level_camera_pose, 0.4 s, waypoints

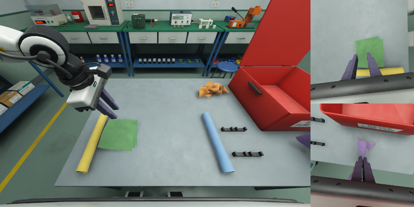R 684 334 128, -3 100 5, 100 3 0, 4. L -164 328 250, 17 98 14, 3 13 -99, 30. Base. Head 0 48. Camera 1299, 0 74 67, 100 0 0
R671584282497600505600503500004 L459582313517598514503513401030 B500500500 E500500

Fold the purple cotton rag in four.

R671584282496600505600504500002 L459582312
